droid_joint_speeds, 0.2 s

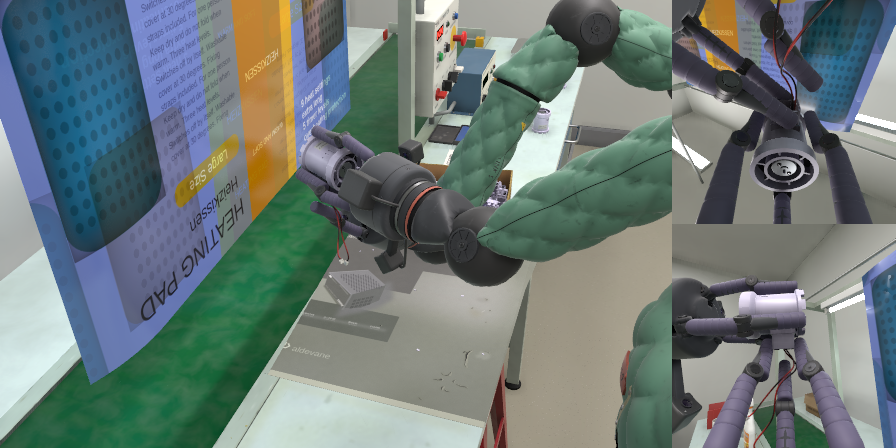R joints -24 41 22 94 141 93 -25, 563 203 499, 38 68 62, 60 -70 39, 25. L joints 13 -13 23 116 118 47 -122, 568 198 545, 88 -48 3, 43 75 -51, 48. Torso joints 231. Camera 259 896 937, 33 -78 -54, -93 -36 -5

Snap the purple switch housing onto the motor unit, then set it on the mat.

[0.00, 0.01, 0.01, -0.01, 0.00, 0.01, -0.01, 1.00, 0.00, 0.00, 0.00, 0.00, 0.00, 0.00, 0.00, 0.62, 0.000]
